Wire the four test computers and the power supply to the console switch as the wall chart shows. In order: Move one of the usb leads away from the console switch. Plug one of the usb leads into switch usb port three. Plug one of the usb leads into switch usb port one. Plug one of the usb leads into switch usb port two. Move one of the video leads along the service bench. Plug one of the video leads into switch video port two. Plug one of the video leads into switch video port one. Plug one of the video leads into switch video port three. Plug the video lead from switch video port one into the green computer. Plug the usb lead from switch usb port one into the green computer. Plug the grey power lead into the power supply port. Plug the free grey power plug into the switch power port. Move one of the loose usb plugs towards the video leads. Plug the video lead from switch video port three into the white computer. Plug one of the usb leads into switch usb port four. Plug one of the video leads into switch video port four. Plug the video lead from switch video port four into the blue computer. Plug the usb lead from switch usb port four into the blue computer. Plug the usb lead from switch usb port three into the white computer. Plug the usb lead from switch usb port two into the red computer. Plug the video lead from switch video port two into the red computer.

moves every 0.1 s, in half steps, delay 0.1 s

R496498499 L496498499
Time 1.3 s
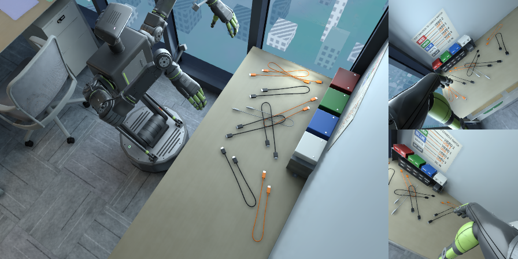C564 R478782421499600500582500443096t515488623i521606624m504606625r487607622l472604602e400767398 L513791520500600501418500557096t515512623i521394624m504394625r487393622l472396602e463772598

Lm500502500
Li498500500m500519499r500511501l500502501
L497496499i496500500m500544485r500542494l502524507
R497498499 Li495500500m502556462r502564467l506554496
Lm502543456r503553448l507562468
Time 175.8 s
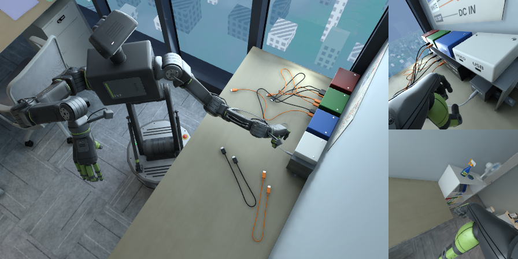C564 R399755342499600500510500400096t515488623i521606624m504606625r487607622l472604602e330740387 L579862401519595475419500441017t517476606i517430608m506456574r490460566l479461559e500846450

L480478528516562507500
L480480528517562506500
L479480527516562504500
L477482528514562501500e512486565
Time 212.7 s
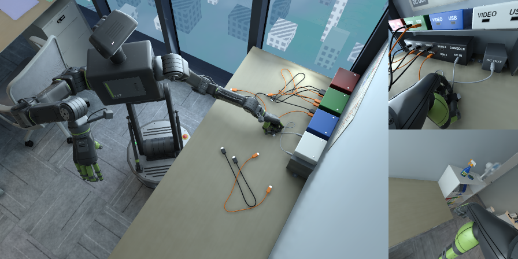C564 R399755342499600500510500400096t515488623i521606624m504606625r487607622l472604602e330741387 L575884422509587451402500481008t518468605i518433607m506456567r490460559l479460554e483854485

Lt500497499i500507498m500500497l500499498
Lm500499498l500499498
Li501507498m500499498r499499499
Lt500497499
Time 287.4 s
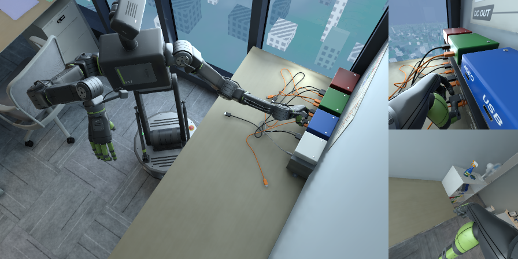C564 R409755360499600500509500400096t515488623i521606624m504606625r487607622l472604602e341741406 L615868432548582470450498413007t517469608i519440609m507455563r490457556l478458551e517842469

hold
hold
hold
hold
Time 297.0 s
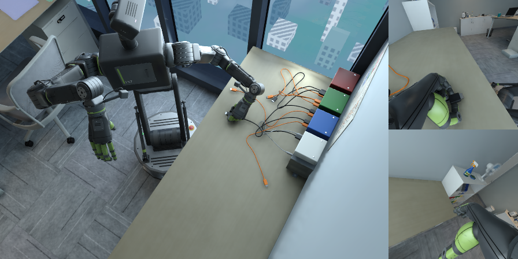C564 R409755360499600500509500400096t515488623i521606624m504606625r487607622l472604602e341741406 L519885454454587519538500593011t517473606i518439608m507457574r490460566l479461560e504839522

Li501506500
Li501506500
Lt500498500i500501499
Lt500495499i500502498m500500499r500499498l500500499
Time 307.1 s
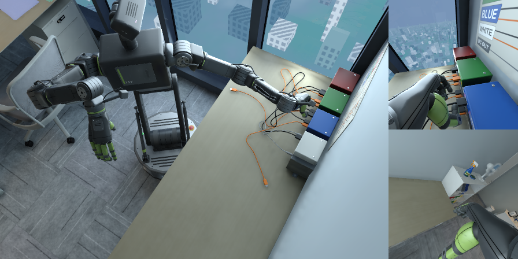C564 R409755360499600500509500400096t515488623i521606624m504606625r487607622l472604602e341741406 L610839432546586479461498408018t516476606i517430608m506456573r490460565l479461558e535822476

L412504479502520500500l500500501e478534530
L403518466502526500500m500500501e476536526
L398528456500528500500e471538518
L393534451500530500500e471538512
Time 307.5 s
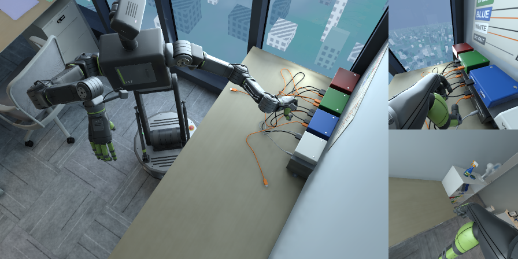C564 R409755360499600500509500400096t515488623i521606624m504606625r487607622l472604602e341741406 L591841427543586472447499415017t517476606i517430608m506457574r490459566l479461559e530829483

L399536442500532500500e474532502
L406540432500534502500e475528492
L417542419500536502500e480522478
L432542409500536500500e483518469
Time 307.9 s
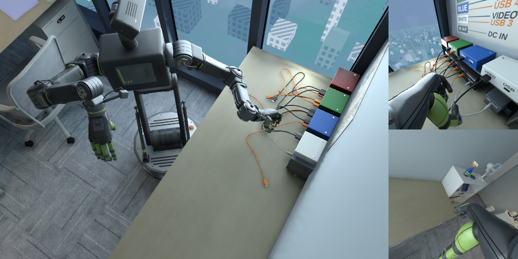C564 R409755360499600500509500400096t515488623i521606624m504606625r487607622l472604602e341741406 L570849413535586463428499430017t517476606i517430608m506457575r490459566l479461560e525836484

L447542400500536500500e486514457
L463542393500536500500e488508449
L479540389498534500500e489504441
L489540389498532500500
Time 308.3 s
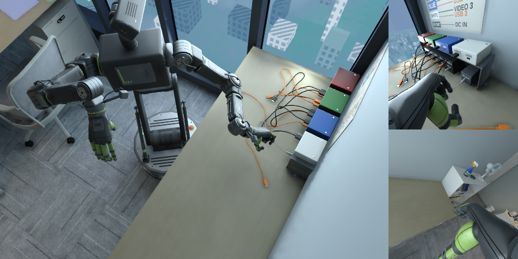C564 R409755360499600500509500400096t515488623i521606624m504606625r487607622l472604602e341741406 L560858390525586456413500451017t517476606i517430608m506457575r490459566l479461560e522839475

L495546392500532500500
L498548400500530500500
L497554416498524500500
L497556436498518500500
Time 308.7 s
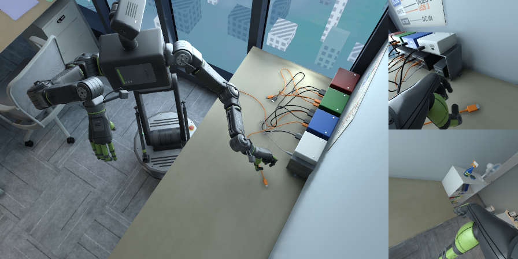C564 R409755360499600500509500400096t515488623i521606624m504606625r487607622l472604602e341741406 L558869367515587452404500471017t517476606i517430608m506457575r490459566l479461560e518839461

L497546466500510500500
L499532486500506500500
L500516498
L498506500
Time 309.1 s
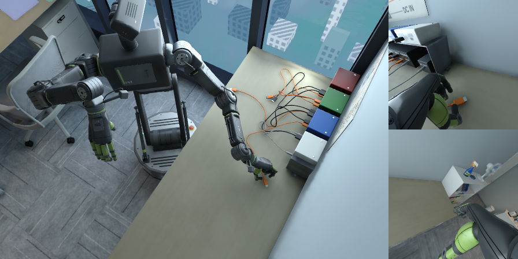C564 R409755360499600500509500400096t515488623i521606624m504606625r487607622l472604602e341741406 L558878360511587451402500478017t517476606i517430608m506457575r490459566l479461560e514840454

hold
hold
hold
L499504494500496500500
L499512488500492500500
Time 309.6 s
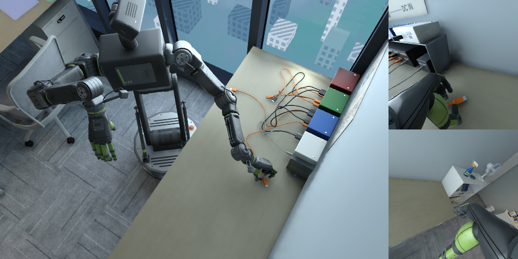C564 R409755360499600500509500400096t515488623i521606624m504606625r487607622l472604602e341741406 L558879359511586451402500478017t517476606i517430608m506457575r490459566l479461560e514840454

L497512488
L496512496
L498512500
L498514504
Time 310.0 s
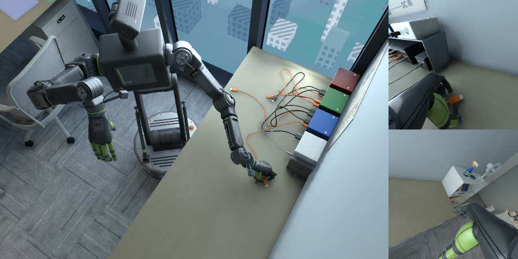C564 R409755360499600500509500400096t515488623i521606624m504606625r487607622l472604602e341741406 L558882357513587451403500475017t517476606i517430608m506457575r490459566l479461560e511840450

L498510502
L498506502
hold
L496502502500498500500
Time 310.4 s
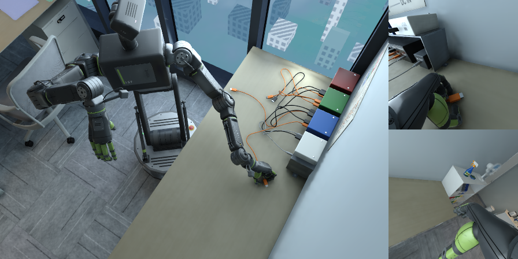C564 R409755360499600500509500400096t515488623i521606624m504606625r487607622l472604602e341740406 L558884357513586451403500475017t517476606i517431608m506457575r490459566l479461560e511840450

Lt500500501
hold
Lt501496501i501505500
L498498502e506494498
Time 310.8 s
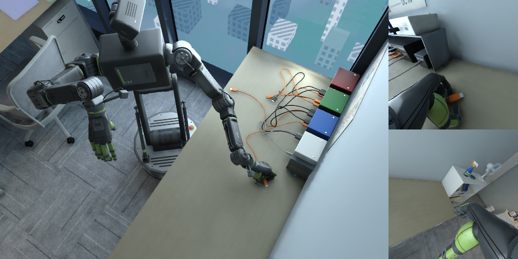C564 R409755360499600500509500400096t515488623i521606624m504606625r487607622l472604602e341741406 L558884357513586451403500474017t517475606i517431608m506457575r490459566l479461560e511840450

L498494502t500496500
Lt500497500i501505500
Li500505500
Lt500498500i500505500
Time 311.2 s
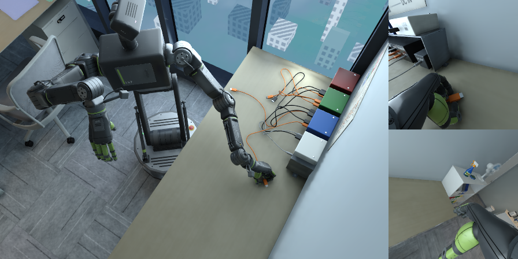C564 R409755360499600500509500400096t515488623i521606624m504606625r487607622l472604602e341740406 L558884357513586452403500474009t518471606i518437608m506457575r490459566l479461560e511840450

Lt500497500i500505500
Lt500497500i501505500
Lt500501499i500501499
Lt500499498i500502498m500500499r500500499l500499499
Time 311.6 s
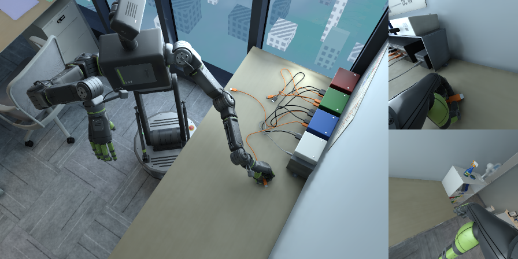C564 R409755360499600500509500400096t515488623i521606624m504606625r487607622l472604602e341740406 L558884357513586451403500474005t518469607i518441609m506457575r490459566l479461560e512840450

Lt501496498i501504497m500500497r500500497l501500498
Lt501494498i501505498l501499497
Li501505497m500500497r500500497
L496492500t500493497i501509496m500500497r500500497l501500497
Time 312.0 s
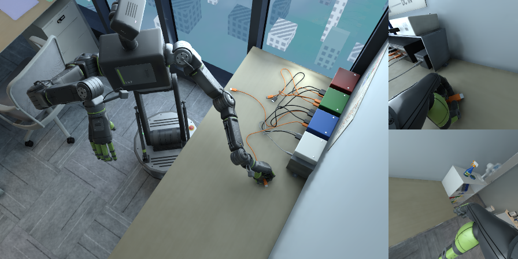C564 R409755360499600500509500400096t515488623i521606624m504606625r487607622l472604602e341740406 L558884357513586452403500474004t518468606i518441608m506456572r490459564l479461557e512840450

L498478500t501487494i503514492m500500497r500500497l500500498
L500460504500498502500t501483491i504518489m500500497r500500497l500500498
L506438522500488500500t501482490i504518488m500500497r500500497l500500498
L514422541500474500500t501481489i504519488m500500497l500499498
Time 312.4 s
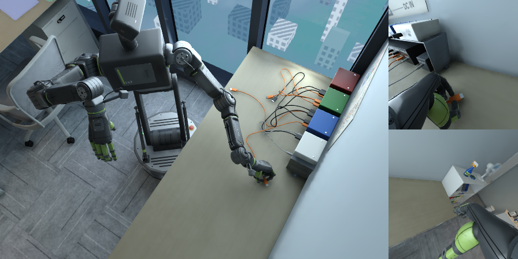C564 R409755360499600500509500400096t515488623i521606624m504606625r487607622l472604602e341740406 L558878358513587452404499472004t518468607i518442608m506456568r490459560l479460554e512839450

L521420560500460500500m500500497r500499497l500499498
L528422576500452500500m500500497l500499498
L534430589502452500500
L538436599502456500500e528486526
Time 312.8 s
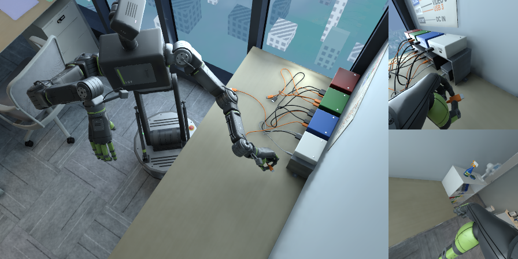C564 R409755360499600500509500400096t515488623i521606624m504606625r487607622l472604602e341740406 L564862372527587458416499446004t518468607i519442609m507456564r490459557l478459552e515838453

L541444605502464498500m500499499r500499499l500499499
L541450611500472498500
L544456615500476500500
L544460615502480500500
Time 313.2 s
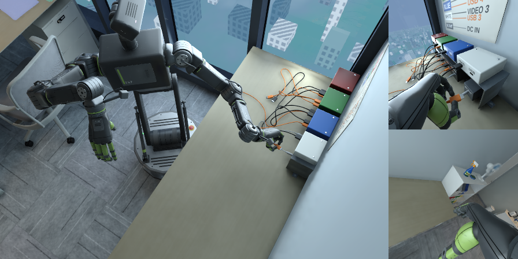C564 R409755360499600500509500400096t515488623i521606624m504606625r487607622l472604602e341740406 L574852395536586465432499427004t518468607i519442609m507455563r490458556l478458551e521836462

L548464614502482500500e526486574
L549468610500484500500e522484572
L556474598500486500500
L561482579502488500500
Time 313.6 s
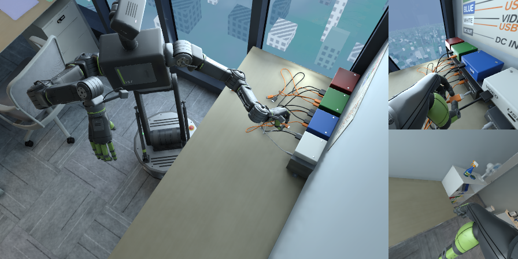C564 R409755360499600500509500400096t515488623i521606624m504606625r487607622l472604602e341741406 L585845419540587470441499419004t518468607i519442609m506455563r490458556l478458551e527834478

L548494546
L529502516
L512502501500498498500
L504498500
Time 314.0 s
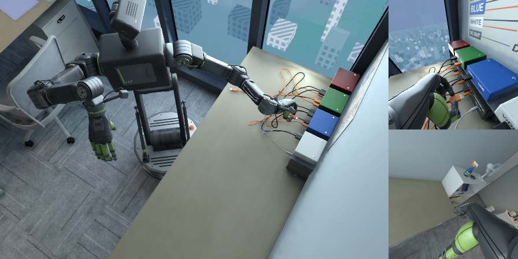C564 R409755360499600500509500400096t515488623i521606624m504606625r487607622l472604602e341741406 L594845426541587472444500417004t518468607i519442609m506455563r490458556l478458551e528832483

hold
hold
hold
hold
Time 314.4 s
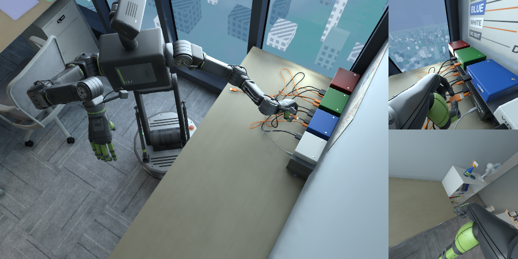C564 R409755360499600500509500400096t515488623i521606624m504606625r487607622l472604602e341741406 L595845426542587472445500417004t518468607i519442609m506455563r490458556l478458551e528831482

hold
hold
hold
hold
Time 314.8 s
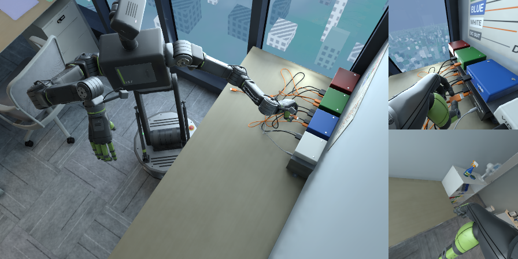C564 R409755360499600500509500400096t515488623i521606624m504606625r487607622l472604602e341741406 L595845426542587473445500417004t518468607i519442609m506455563r490458556l478458551e528831482

hold
hold
hold
L511502493500496500500
L525506486500494500500
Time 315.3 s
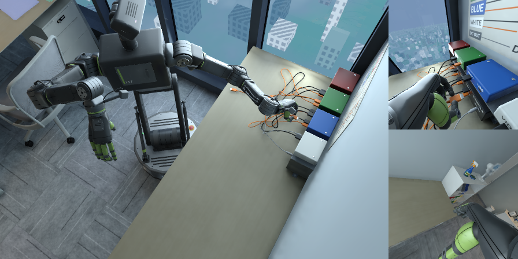C564 R409755360499600500509500400096t515488623i521606624m504606625r487607622l472604602e341741406 L595845426542587473445500416004t518468607i519442609m506455563r490458556l478458551e528832482

L533504483500494498500
L533502483500494498500
L525500486
L517498489
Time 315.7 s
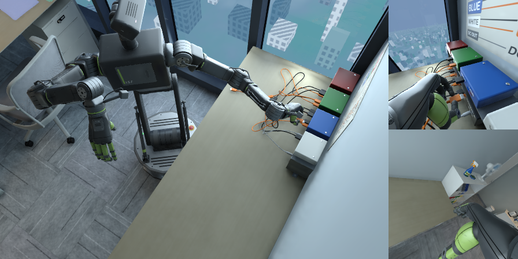C564 R409755360499600500509500400096t515488623i521606624m504606625r487607622l472604602e341741406 L602847422543587475449500414004t518468607i519442609m507455563r490458556l478458551e530829476

L511496493
L508496495
hold
L500496500
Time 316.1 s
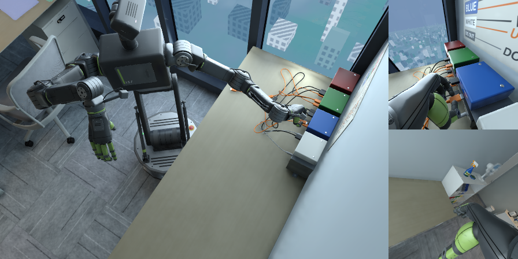C564 R409755360499600500509500400096t515488623i521606624m504606625r487607622l472604602e341741406 L605847420543587475449500414004t518468607i519442609m506455563r490458556l478458551e531827473

hold
hold
hold
L500496502498500498500
L504496500498500496500
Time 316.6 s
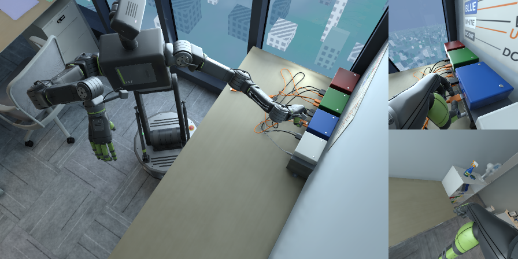C564 R409755360499600500509500400096t515488623i521606624m504606625r487607622l472604602e341741406 L605847420543586475449500414004t518468607i519442609m506455563r490458556l478458551e531827472

L504496500
L504496498
L504496498e506492496
Le506492498
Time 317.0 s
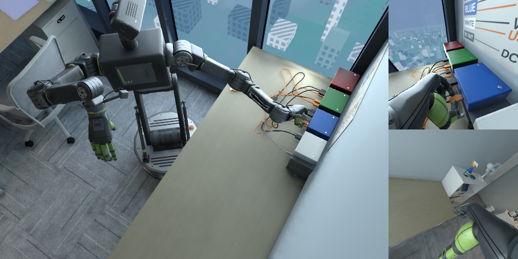C564 R409755360499600500509500400096t515488623i521606624m504606625r487607622l472604602e341741406 L607847419544586474449500414004t518468607i519442609m506455563r490458556l478458551e531827472

L502496500
hold
hold
hold
L502496498500496498500t503478486i504521485r499499499
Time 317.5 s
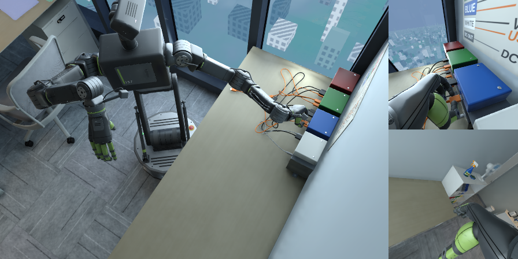C564 R409755360499600500509500400096t515488623i521606624m504606625r487607622l472604602e341741406 L607847419545586474449500414004t517468607i519442609m506455563r490458556l478458551e532826472

L502496496500492498500t503475483i505523482
L503496492498490500500t504475483
L505496492498490500500i505524481
L509498491500490498500
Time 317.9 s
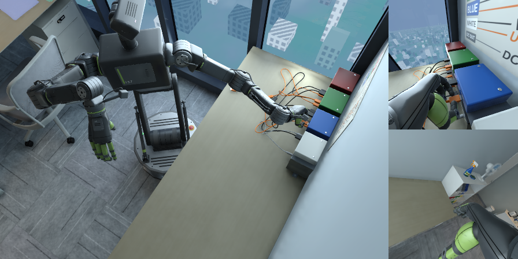C564 R409755360499600500509500400096t515488623i521606624m504606625r487607622l472604602e341741406 L607847419546586477454500411004t516467607i518441609m506455563r490457556l478458551e531826469

L511498489500490498500
L513496489500492500500
L515498489498496500500
L515498489
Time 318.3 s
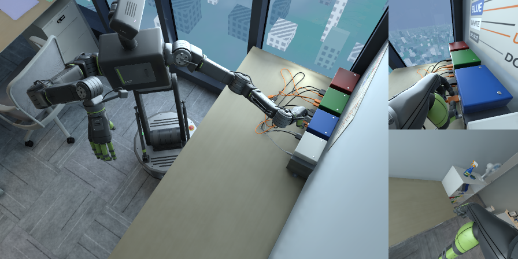C564 R409755360499600500509500400096t515488623i521606624m504606625r487607622l472604602e341741406 L608846418548586480461501408003t514466607i518441609m506455563r490457556l478458551e531824464

L513498491
hold
hold
hold
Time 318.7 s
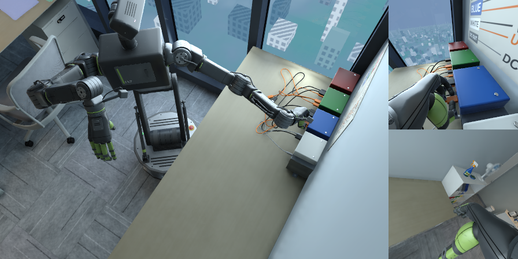C564 R408755360499600500509500400096t515488623i521606624m504606625r487607622l472604602e341741406 L610846417548586480461500408003t513465606i518440610m506455563r490457556l478458551e532823462

hold
L504500496t506482490i504521486
L500500498t502494497i501508496
Lt500501500i500499500
L500500498t500504500i500497500
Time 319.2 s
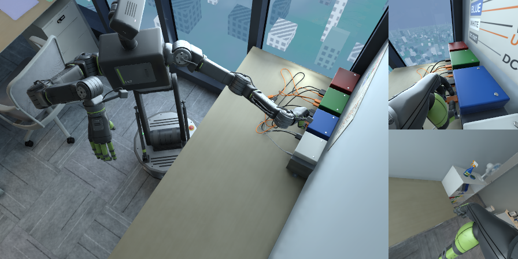C564 R409755360499600500509500400096t515488623i521606624m504606625r487607622l472604602e341741406 L610846417548585480461500408003t513466606i518440610m506455563r490457556l478458551e531823463

Lt500506501i500495500
L496496502t502511501i499488499m500501505r500502504l500501504
L491486507t503507500i498489497m500500506r500501504l500501503
L483472511i499494498m500500506r500502507l501502506
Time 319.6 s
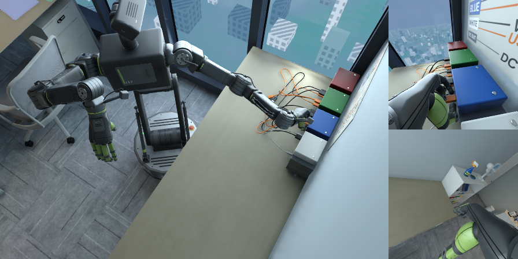C564 R409755359499600500509501400096t515488623i521606624m504606625r487607622l472604602e341741406 L610847416548585480461500408012t513472606i518434610m507456564r490458556l478459551e532823463

L470456521t502501500i499501499m500500506l500500503
L458448528500502500500i500503500m500501505r500500504l500499503
L457456532500512500500t501500500r500500502l500500502
L459472536500522500500t501500500r500500502
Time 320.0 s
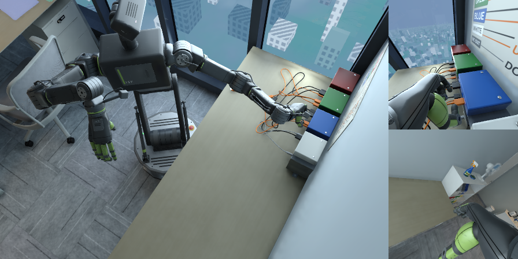C564 R409755360499600500509500400096t515488623i521606624m504606625r487607622l472604602e341741406 L604839420548585479460500408018t516476606i517429608m507456572r490459563l478460556e532824468

L461480537500530502500e496516575
L459482540500536502500m500500501r500500502l501500501e489518579
L458484544500540502500l501500501e479524580
L456486546500542502500e469528579
